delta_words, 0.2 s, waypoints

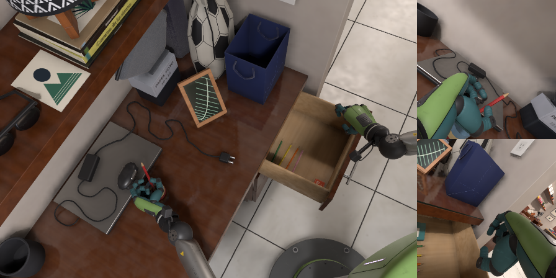R 332 1144 537, -19 91 38, -41 -42 81, 14, tips 18 26 106, 17 67 107, 6 44 74, -9 40 66, -21 39 59. L -308 1106 343, -8 24 97, 100 -1 8, 8, tips 18 -30 106, 18 -62 108, 6 -44 70, -10 -41 62, -22 -40 56. Camera 1447, -9 92 39, 100 10 0

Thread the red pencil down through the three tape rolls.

R right 0 tipaway 0 open 1i500500500m500500500l500500500 L up 30 near 50 open 12t499508500i499491500m500500505r500500503l501501502
